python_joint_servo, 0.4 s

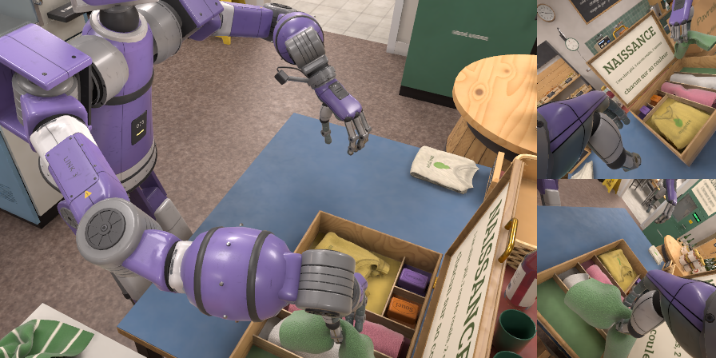R joints 90 33 -57 52 92 -86 -91, 607 -222 1015, 23 -10 -97, -17 97 -14, 13, tips 16 32 125, 21 60 126, 4 59 125, -13 53 122. L joints 58 65 -40 133 48 -70 41, 448 190 1048, 13 -4 -99, -94 30 -14, 52, tips 15 -13 125, 21 -80 125, 4 -81 125, -12 -81 122. Torso joints 490. Base. Camera 690 -645 1699, -34 67 -66, 89 45 0
right.servo_j([1.579, 0.570, -0.996, 0.905, 1.611, -1.506, -1.585])
right.gripper.move(0.013)
right.move_thumb(0.016, 0.032, 0.125)
right.move_index(0.021, 0.060, 0.126)
right.move_middle(0.004, 0.059, 0.125)
right.move_ring(-0.013, 0.053, 0.122)
left.servo_j([1.004, 1.130, -0.700, 2.321, 0.844, -1.214, 0.721])
left.gripper.move(0.052)
left.move_thumb(0.015, -0.013, 0.125)
left.move_index(0.021, -0.080, 0.125)
left.move_middle(0.004, -0.081, 0.125)
left.move_ring(-0.012, -0.081, 0.122)
torso.move(0.490)
base.move(0.000, 0.000, 0.000)

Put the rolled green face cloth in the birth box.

right.servo_j([1.538, 0.584, -0.992, 0.945, 1.605, -1.478, -1.577])
right.gripper.move(0.000)
right.move_thumb(0.015, 0.035, 0.125)
right.move_index(0.021, 0.058, 0.126)
right.move_middle(0.004, 0.057, 0.125)
left.move_thumb(0.015, -0.013, 0.124)
